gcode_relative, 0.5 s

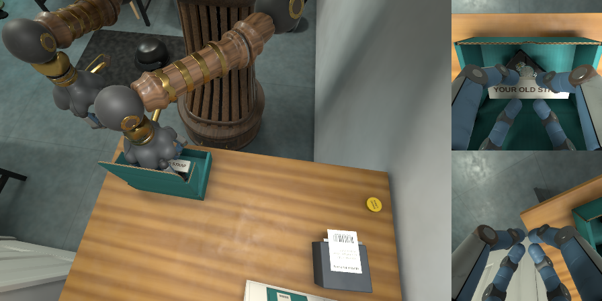R 587 -221 938, 1 0 -100, 94 34 1, 15, tips 0 -17 179, 17 0 179, 0 17 179, -17 0 179. L 694 -3 914, 0 0 -100, -71 71 0, 40, tips 0 31 177, 32 4 177, -3 -28 177, -30 -2 177. Base. Camera 881 234 1531, -38 -10 -92, -17 98 -4

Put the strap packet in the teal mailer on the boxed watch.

T1 G91 G1 X0.0 Y0.0 Z0.0 A0.0 B0.0 C0.0 S14.7
T2 G91 G1 X0.5 Y-0.4 Z-55.9 A0.0 B0.0 C-0.9 S24.8
